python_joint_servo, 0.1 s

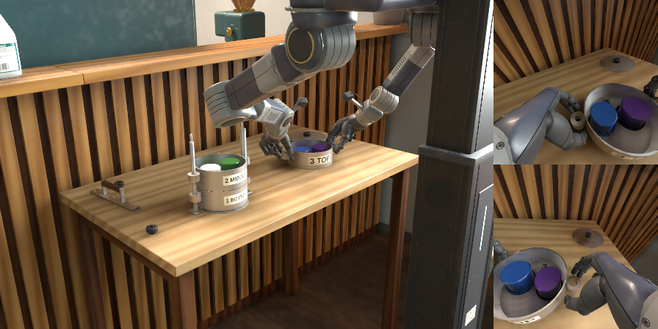R joints 68 87 -147 94 151 23 -6, 468 -347 38, 23 41 -88, 87 -50 0, 44, tips 15 18 124, 24 76 126, 6 76 125, -10 40 66, -22 39 60. L joints -2 59 -95 59 31 -33 88, 530 -178 38, -8 -46 -88, -98 18 0, 44, tips 15 -17 124, 23 -76 126, 6 -76 125, -10 -40 66, -21 -39 60. Torso joints 620. Base. Camera -541 971 579, 69 -63 -34, -68 -73 -2
right.servo_j([1.188, 1.526, -2.570, 1.642, 2.643, 0.399, -0.111])
right.gripper.move(0.044)
right.move_thumb(0.015, 0.018, 0.124)
right.move_index(0.024, 0.076, 0.126)
right.move_middle(0.006, 0.076, 0.125)
right.move_ring(-0.010, 0.040, 0.066)
right.move_little(-0.022, 0.039, 0.060)
left.servo_j([-0.034, 1.024, -1.656, 1.029, 0.539, -0.572, 1.542])
left.gripper.move(0.044)
left.move_thumb(0.015, -0.017, 0.124)
left.move_index(0.023, -0.076, 0.126)
left.move_middle(0.006, -0.076, 0.125)
left.move_ring(-0.010, -0.040, 0.066)
left.move_little(-0.021, -0.039, 0.060)
torso.move(0.620)
base.move(0.000, 0.000, 0.000)

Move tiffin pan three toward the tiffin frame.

right.servo_j([1.188, 1.527, -2.570, 1.643, 2.644, 0.400, -0.111])
right.gripper.move(0.021)
right.move_thumb(0.015, 0.029, 0.124)
right.move_index(0.024, 0.063, 0.126)
right.move_middle(0.006, 0.064, 0.125)
right.move_little(-0.021, 0.039, 0.059)
left.gripper.move(0.021)
left.move_thumb(0.015, -0.029, 0.124)
left.move_index(0.023, -0.064, 0.126)
left.move_middle(0.006, -0.064, 0.125)
left.move_little(-0.021, -0.039, 0.059)
